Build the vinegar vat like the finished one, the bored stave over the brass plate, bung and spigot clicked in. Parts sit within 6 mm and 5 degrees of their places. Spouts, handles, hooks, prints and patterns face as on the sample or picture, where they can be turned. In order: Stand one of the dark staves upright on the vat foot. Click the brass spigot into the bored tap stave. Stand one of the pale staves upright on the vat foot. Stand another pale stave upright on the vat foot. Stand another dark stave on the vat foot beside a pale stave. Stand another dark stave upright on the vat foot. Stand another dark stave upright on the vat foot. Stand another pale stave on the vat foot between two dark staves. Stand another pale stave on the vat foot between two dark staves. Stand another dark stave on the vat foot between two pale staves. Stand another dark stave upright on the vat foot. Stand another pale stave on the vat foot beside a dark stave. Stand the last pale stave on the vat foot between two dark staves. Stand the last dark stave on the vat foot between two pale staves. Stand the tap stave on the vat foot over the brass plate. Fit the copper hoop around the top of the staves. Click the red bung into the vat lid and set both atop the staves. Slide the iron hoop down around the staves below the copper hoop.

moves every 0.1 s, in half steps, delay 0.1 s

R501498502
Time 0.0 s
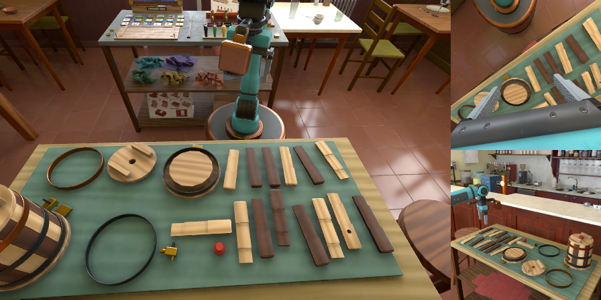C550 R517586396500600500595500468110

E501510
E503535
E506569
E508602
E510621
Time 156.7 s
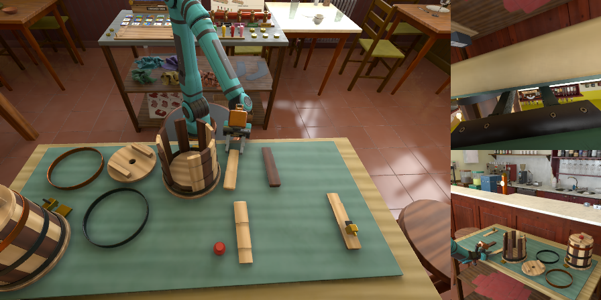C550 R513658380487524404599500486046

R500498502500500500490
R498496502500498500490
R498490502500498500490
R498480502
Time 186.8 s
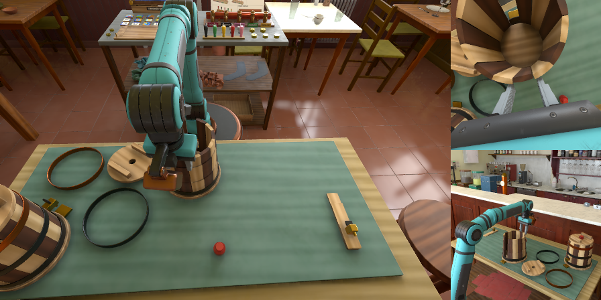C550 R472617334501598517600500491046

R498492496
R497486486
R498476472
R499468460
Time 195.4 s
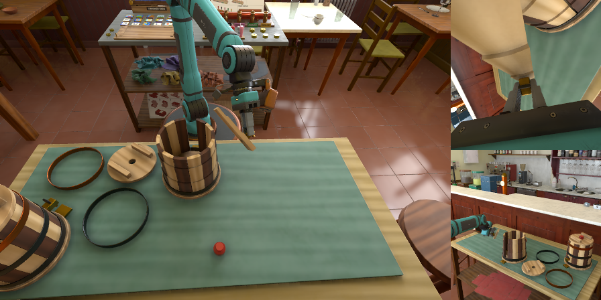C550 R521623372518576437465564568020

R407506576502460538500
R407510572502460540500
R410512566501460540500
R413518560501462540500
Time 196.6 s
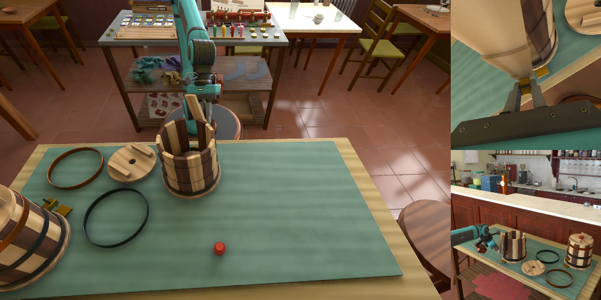C550 R484633394503583444406522526020

R458528490495470536500
R468526482496474531500
R477522471498482523500
R486516465
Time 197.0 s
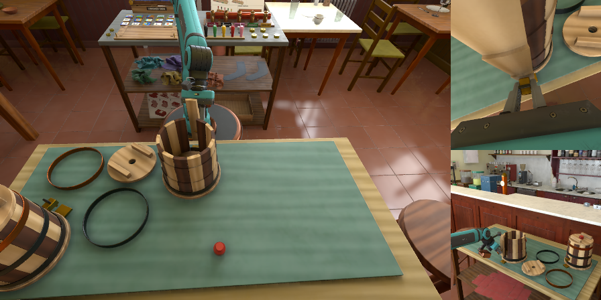C550 R478637393497581442401504511020

R493510467
R496506474
R499504484
R500500494
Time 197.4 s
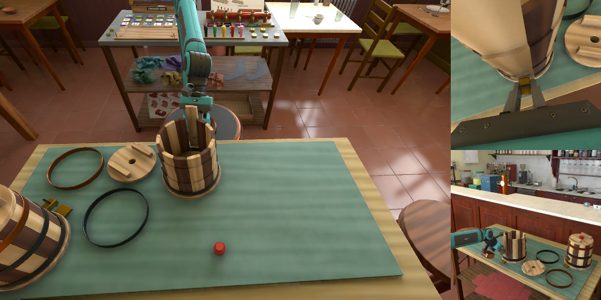C550 R476639388495581442400500508020

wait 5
R502498502
hold
hold
hold
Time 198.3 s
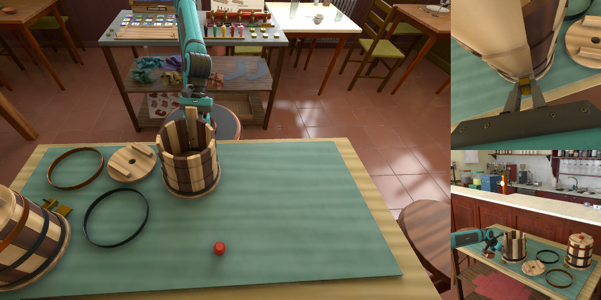C550 R476640387495581442400500508020

hold
R500498500
R500500496
R499502492
R497504488
R497506490
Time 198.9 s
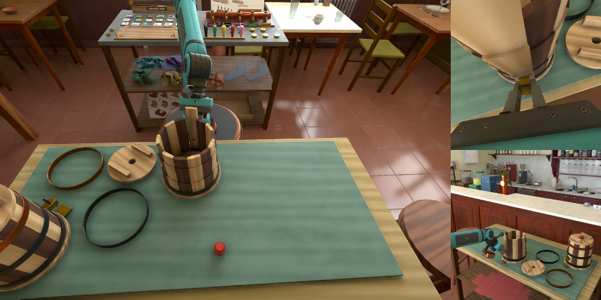C550 R477640386495581442400500508020

R500510494
R500512498
R500514500
R500514500498500500500
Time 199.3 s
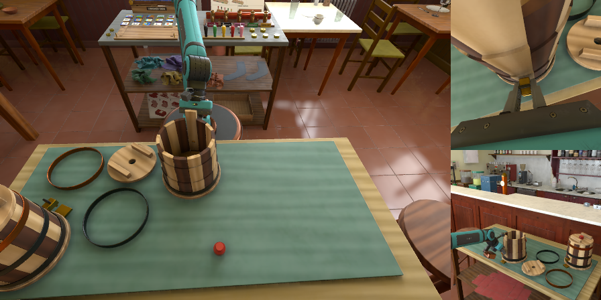C550 R476642385495581442400500508020

R500514502
R500514502
R500514502
R500514502
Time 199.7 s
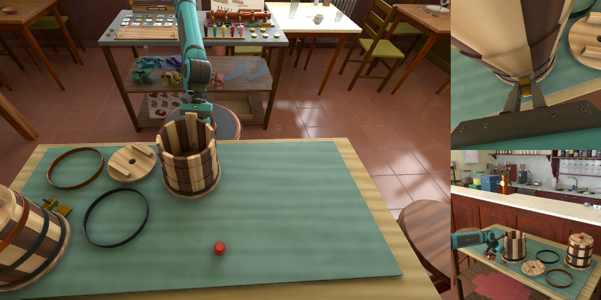C550 R476644385495581441400500508020

R500514502
R500512502
R500508502
R500504502
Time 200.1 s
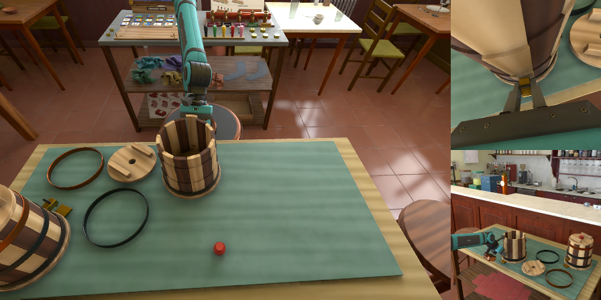C550 R476647385495581441400500508020

hold
hold
R500500502500500500513
hold
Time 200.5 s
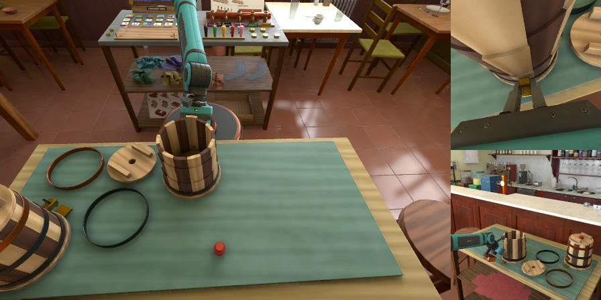C550 R476647385495581441400500508020

hold
hold
R500494506
R501488516
R502476532
